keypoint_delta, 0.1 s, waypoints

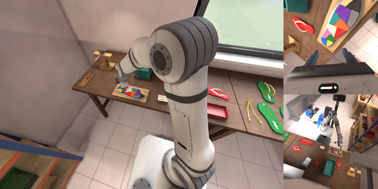R -143 540 493, -22 92 33, 31 39 -87, 80. Base. Camera 685, 0 80 60, 100 0 0

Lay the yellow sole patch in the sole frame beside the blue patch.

R505491495491495502500500508 B500500499
